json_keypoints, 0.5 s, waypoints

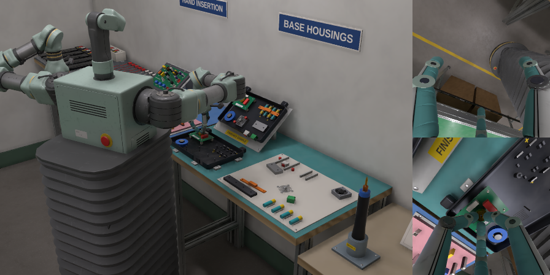R 559 -40 838, 0 0 -100, -99 14 0, 12, tips 0 -14 146, 12 7 146, -12 7 146. L 219 421 1041, 0 0 -100, 56 -83 0, 142, tips 0 82 147, 71 -41 147, -71 -41 147. Base. Camera -1076 -988 1711, 78 44 -44, 48 -88 -2
{"right": {"points": [558.8, -40.4, 957.6, 574.8, -42.4, 837.7, 543.6, -38.0, 837.5], "thumb": [0.0, -14.4, 146.2], "index": [11.8, 6.6, 146.1], "middle": [-11.7, 6.5, 146.0]}, "left": {"points": [219.2, 421.5, 1160.7, 265.0, 354.3, 1040.9, 173.8, 488.4, 1040.6], "thumb": [0.0, 82.0, 146.6], "index": [71.1, -41.0, 146.5], "middle": [-71.1, -41.0, 146.5]}, "base": [0.0, 0.0, 0.000]}

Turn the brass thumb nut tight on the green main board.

{"right": {"points": [558.5, -40.7, 957.6, 567.1, -26.0, 837.8, 551.6, -54.6, 837.5], "thumb": [0.0, -14.8, 146.4], "index": [12.3, 7.0, 146.4], "middle": [-12.2, 6.9, 146.2]}, "left": {"points": [219.3, 421.6, 1160.7, 265.0, 354.4, 1040.9, 173.9, 488.5, 1040.6]}, "base": [0.0, 0.1, 0.000]}
